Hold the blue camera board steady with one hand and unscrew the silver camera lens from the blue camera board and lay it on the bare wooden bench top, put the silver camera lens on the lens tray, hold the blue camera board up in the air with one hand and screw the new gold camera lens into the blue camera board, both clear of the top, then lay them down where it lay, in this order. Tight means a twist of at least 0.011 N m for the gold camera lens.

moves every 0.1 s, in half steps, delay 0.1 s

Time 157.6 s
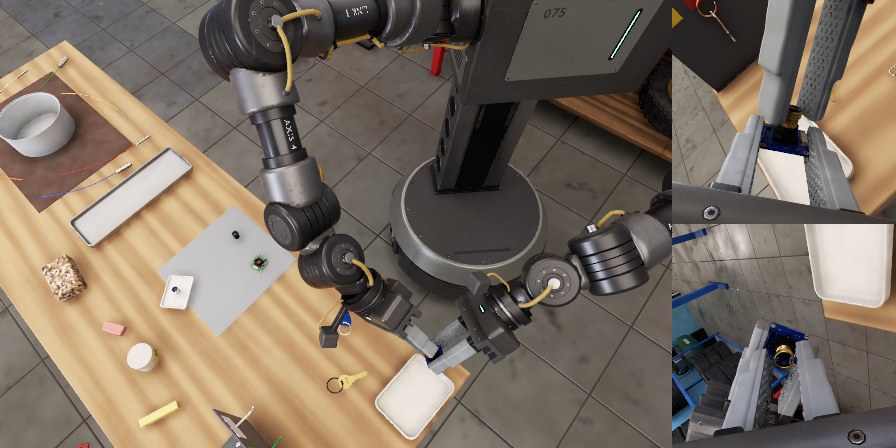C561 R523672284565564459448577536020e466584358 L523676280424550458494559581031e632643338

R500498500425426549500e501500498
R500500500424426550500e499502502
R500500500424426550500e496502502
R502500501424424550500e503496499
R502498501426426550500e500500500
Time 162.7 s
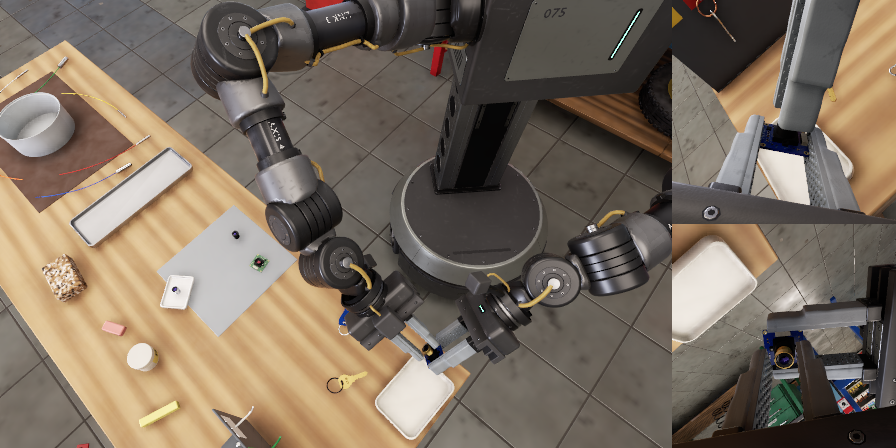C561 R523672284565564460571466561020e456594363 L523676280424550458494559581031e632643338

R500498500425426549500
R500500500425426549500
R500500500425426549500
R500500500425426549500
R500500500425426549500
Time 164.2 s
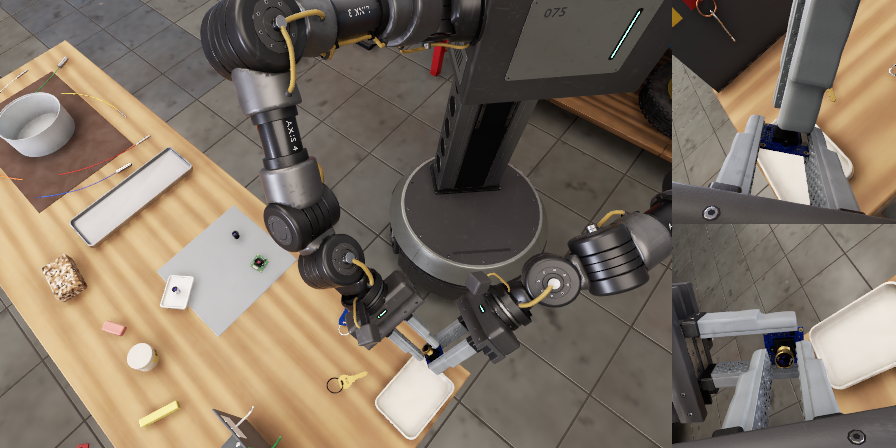C561 R523672283565564459426542447020e466583358 L523676280424550458494559581031e632643338

R500500500426426547500e496504502
R500498500425426549500e499500502
R500500500425428549500e496502502
R502498501424426550500
R502500501426426550500e500500500
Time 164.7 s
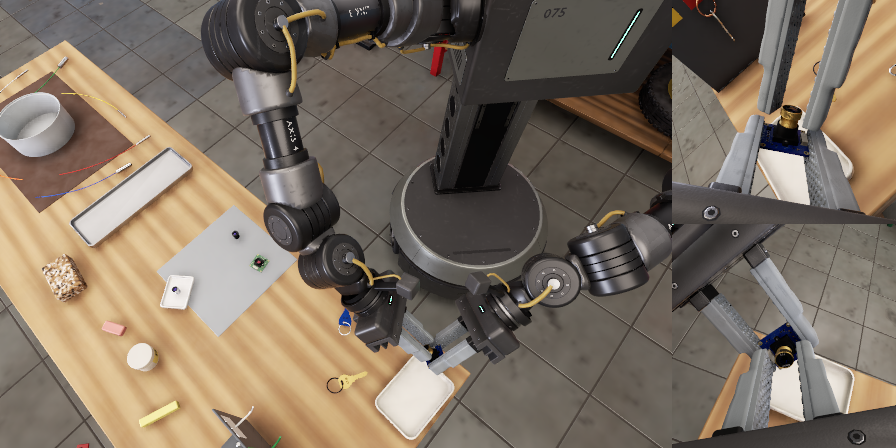C561 R523672283565564459485458410020e466583358 L523676280424550458494559581031e632643338

R500500500443440539500
R499500502471470519500
hold
hold
R501498498500500500500
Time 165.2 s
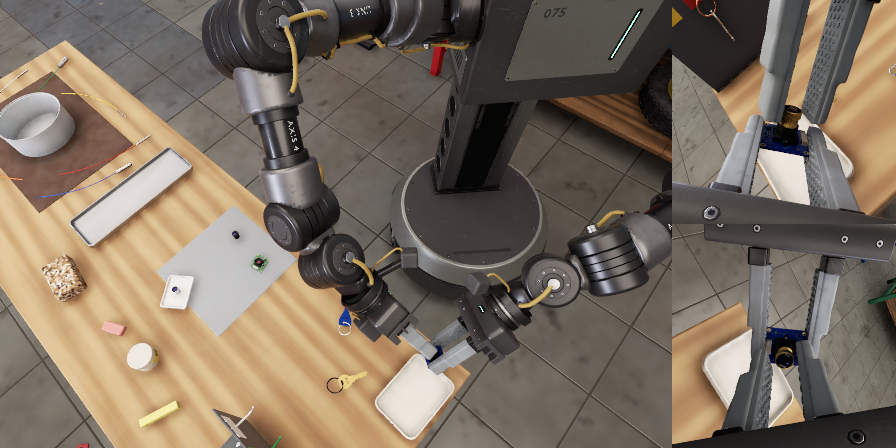C561 R523672284565564459532428438020e467583358 L523676280424550458494559581031e632643338

hold
R500500500500500500489
hold
R500500500
hold
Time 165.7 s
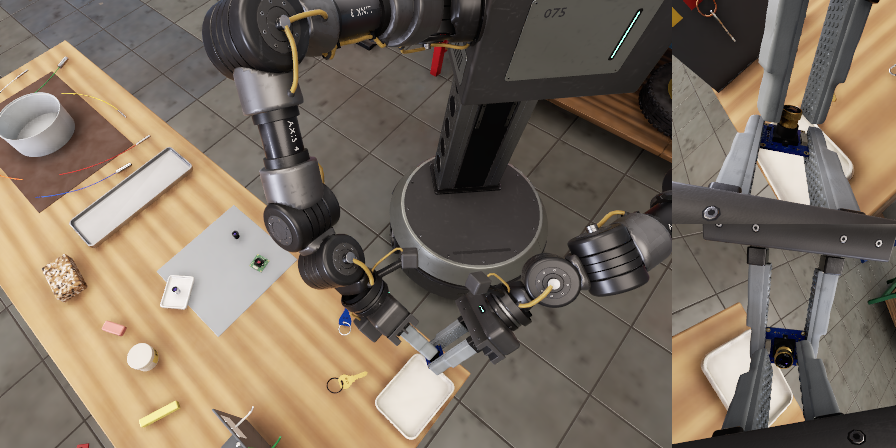C561 R523672284565564459532428438017e467583357 L523676280424550458494559581031e632643338

hold
hold
R500500500505506496500
R500500500533532479500
R500500500561560461500
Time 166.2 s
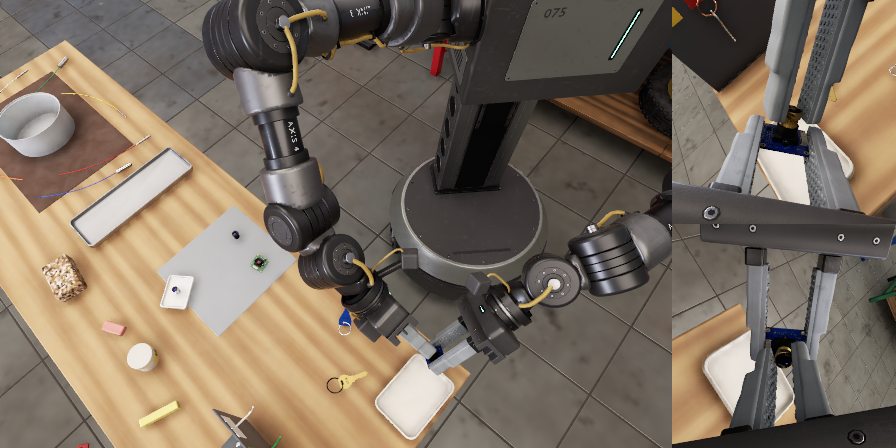C561 R523672283565564459527430434013e467583357 L523676280424550458494559581031e632643338

R500500500576576450500
R502500501577580448500
R502500501580580447500
R502500501580578447500
R500500500580578447500
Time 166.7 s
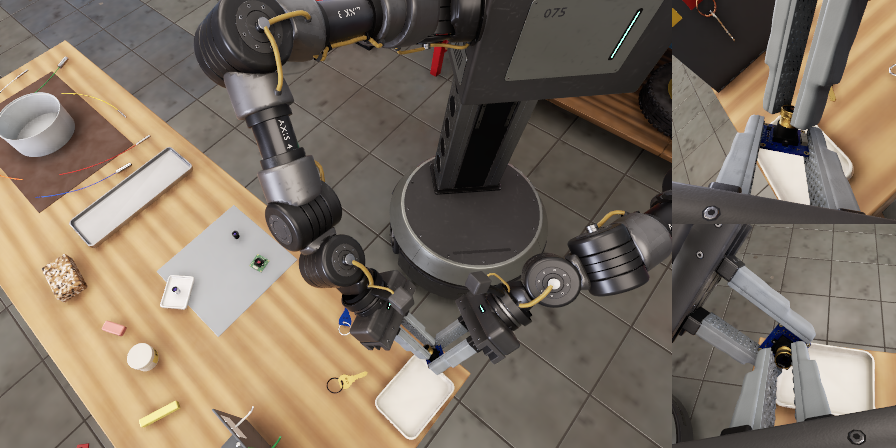C561 R523672283565564459451494413013e462588361 L523676280424550458494559581031e632643338

R500500500580578447500
R500500500580580447500
R502500501580580447500
R502500501579580449500
R502500501580580447500
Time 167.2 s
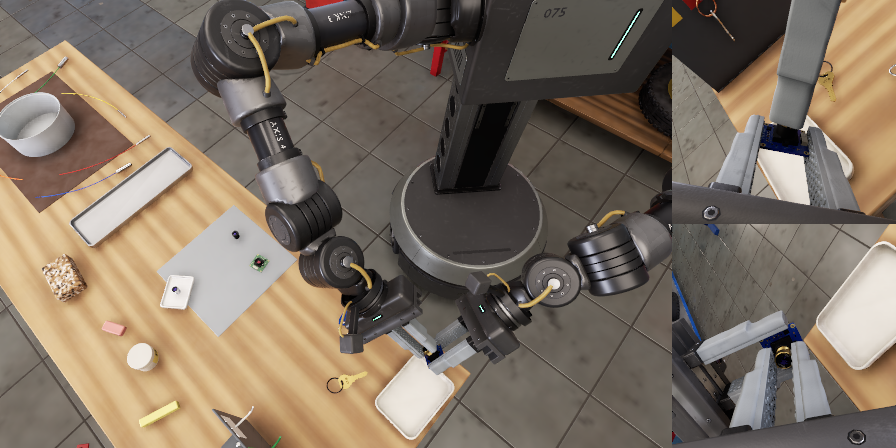C561 R523672283565564459427566486013e457593363 L523676280424550458494559581031e632643338

R502500501580578447500e492512504
R502500501580578447500
R502500501580580447500e501500498
R502500501580580447500
R502498501580578447500e504494498
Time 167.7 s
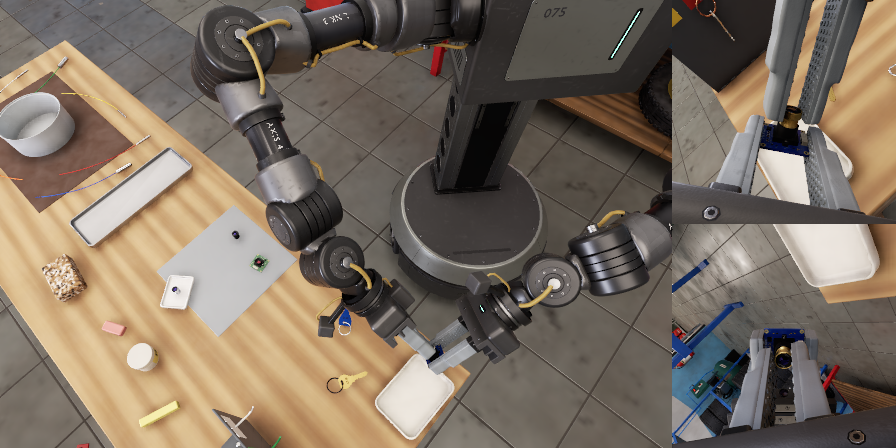C561 R523672283565564459484564575013e455597364 L523676280424550458494559581031e632643338

R500500500581580446500
R500500500580578447500e505494496
R500500500580578447500
R502498501580580447500e500498500
R502498501580580447500
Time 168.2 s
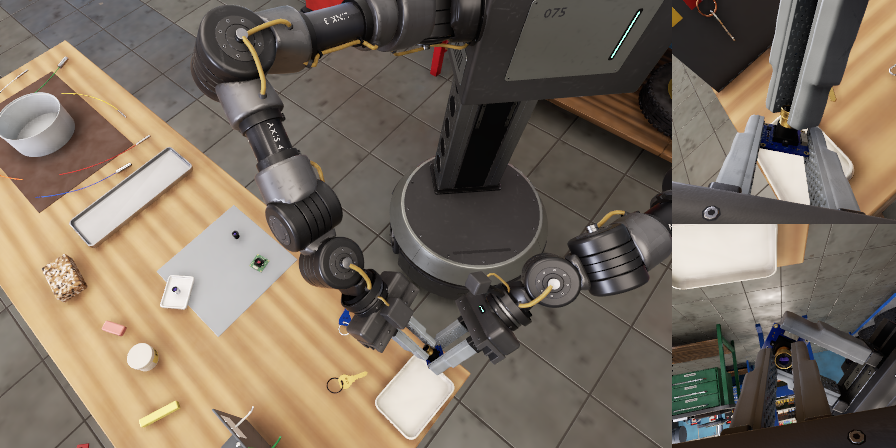C561 R523672283565564460560489579014e455596364 L523676280424550458494559581031e632643338

R500498500580580447500e505494496
R500500500576574450500
R501500498548548467500
R502500501518518488500
R499500502504504498500
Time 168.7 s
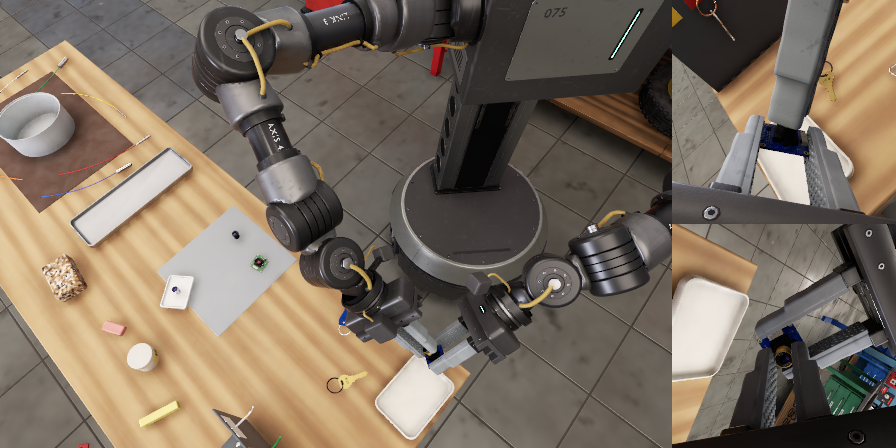C561 R523672283565564459574434515013e455597364 L524676280424550458494559581031e632643338

hold
R502500501
L500500500500500500529
hold
L500498500
hold
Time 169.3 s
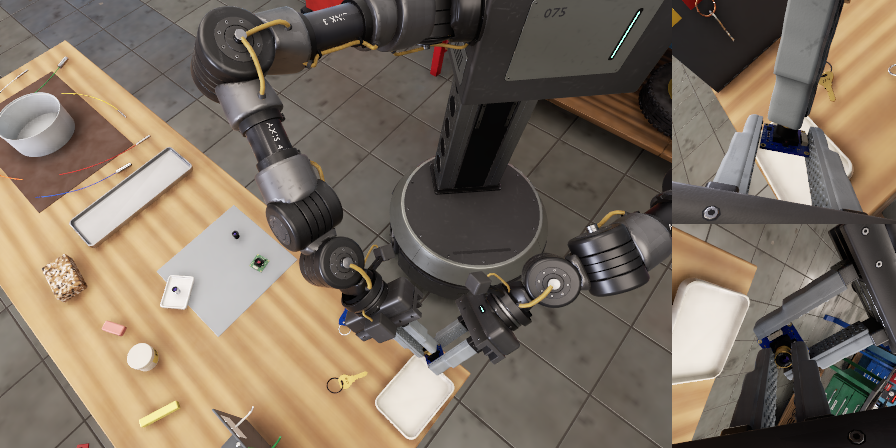C561 R523672283565564459574434514013e455597364 L523677280424550458494559581033e632643338

hold
hold
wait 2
R492492504499498502500 L511494505
R480478513498496503500 L527484513
R456472526494490513500 L547470524
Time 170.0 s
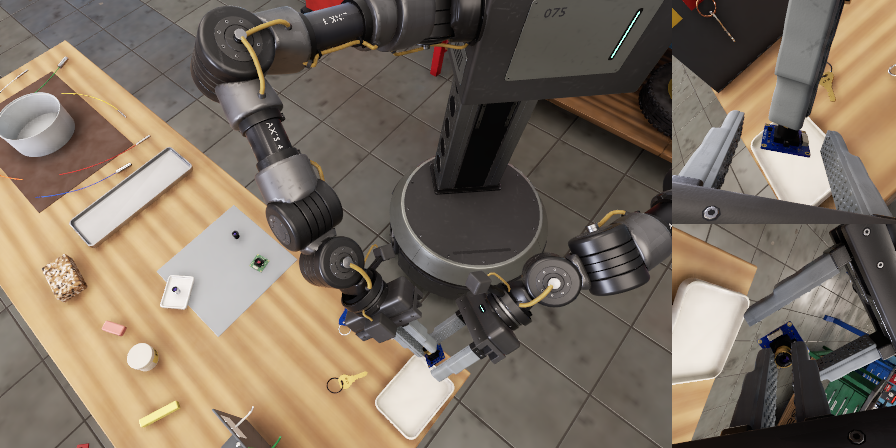C561 R522672284565564460574434514013e454597365 L524676280424550458494559581060e633643337

R431478536491482525500 L565456536
R409492540487470534500 L576448541
R397508540485462541500 L581448541
R394518538486458543500 L570454536
R391522538487456544500 L555464529
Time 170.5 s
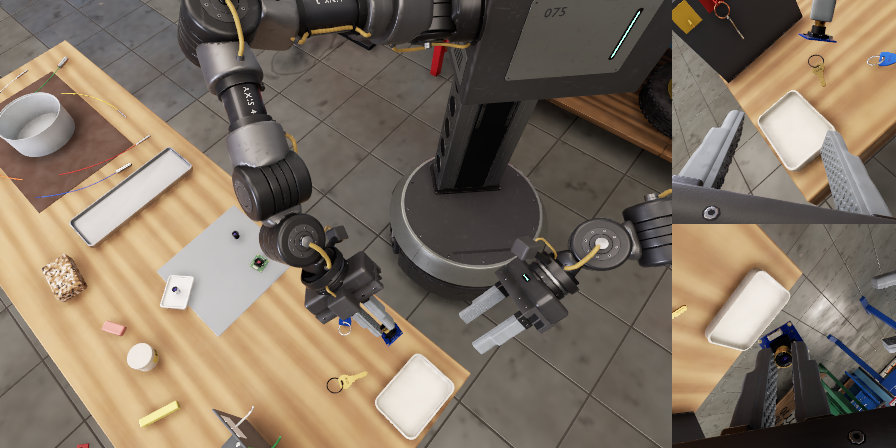C561 R504668292558574465581454536013e450590375 L540665289424550458494559580060e653642334

R388522539489452546500 L536478519
R388522539490452544500
R389520537492450541500
R389520537495448540500e527464484 L500498500
R388520539498446539500e532466478 L500498500
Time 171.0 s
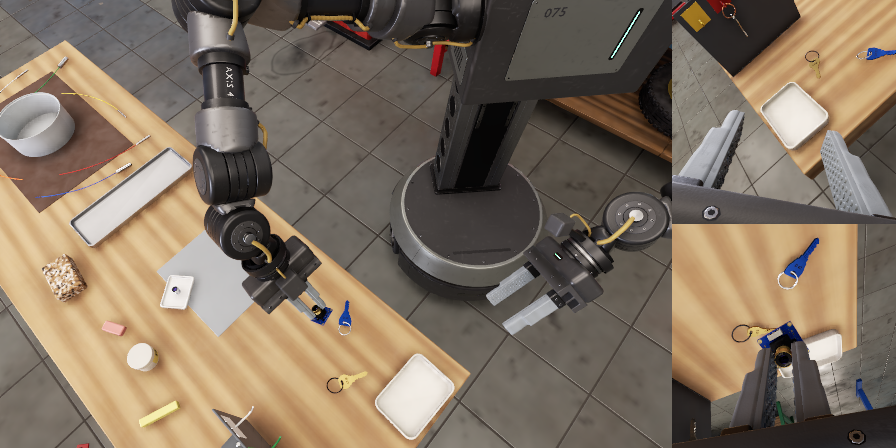C561 R475674301540589476569489572013e452582378 L548660294424550458494559581060e661640333

R390518540499446538500e529474474
R388518539501446534500
R388518539504444534500
R391524538507444533500
R394530538508444532500
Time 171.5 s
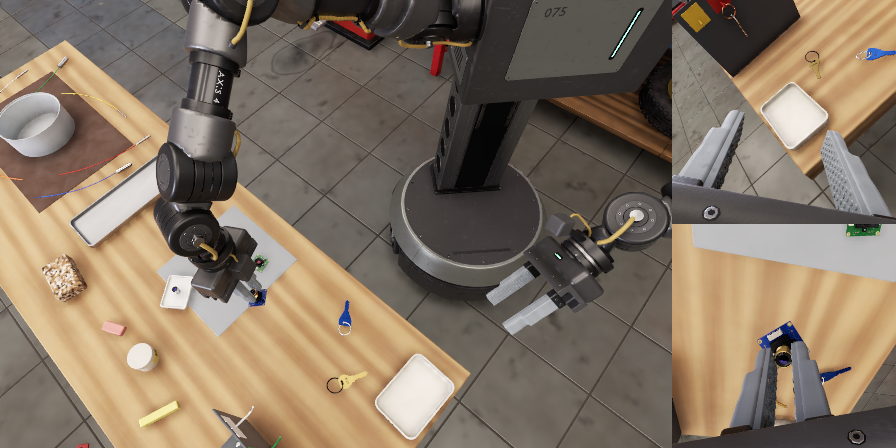C561 R449678310521597488533505594013e459576372 L548660294424550458494559581060e661640333

R413548531510450525500
R444572520507462519500
R473580508504478512500
R489568505503488507500
R497546501502492504500
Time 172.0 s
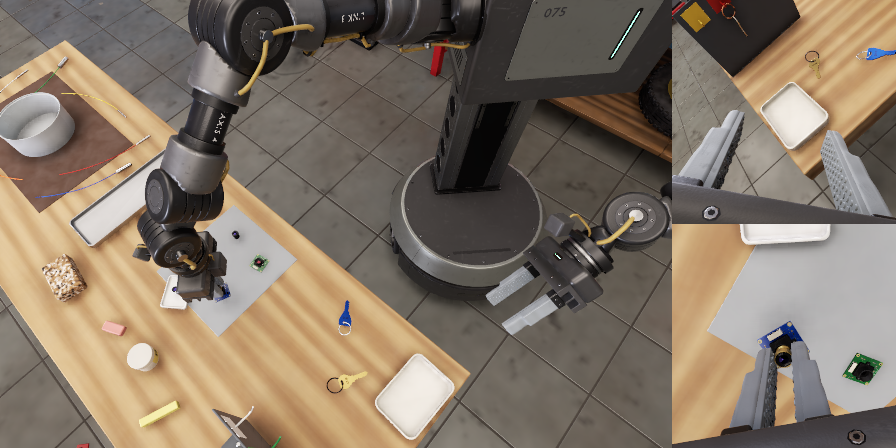C561 R428693317502600499489501599013e462585362 L548660294424550458494559581060e661640333

R500528500
R502514501499498502500
R502506501
hold
hold
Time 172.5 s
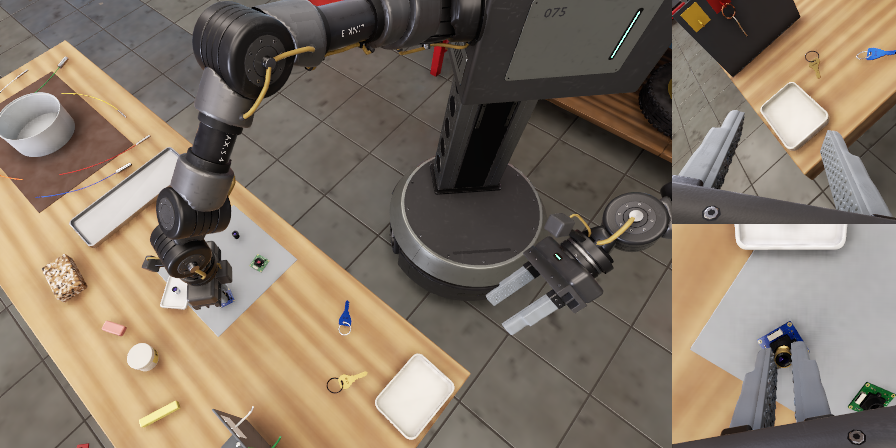C561 R427700317500600500485500599013e461590359 L548660294424550458494559581060e661640333

R500500500500500500515
hold
hold
hold
hold
hold
